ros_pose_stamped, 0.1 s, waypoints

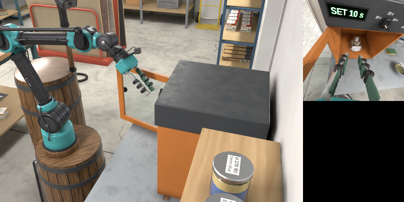R 599 318 1219, 62 40 -67, 55 -84 0, 31. Camera 1554 -138 1860, -75 37 -55, 45 89 -1
pose: {position: {x: 0.5989, y: 0.3176, z: 1.2194}, orientation: {x: -0.877, y: -0.261, z: -0.386, w: 0.116}}
gripper: {position: 0.0309}

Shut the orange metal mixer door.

pose: {position: {x: 0.5297, y: 0.3242, z: 1.2722}, orientation: {x: -0.896, y: -0.233, z: -0.364, w: 0.101}}
gripper: {position: 0.0236}
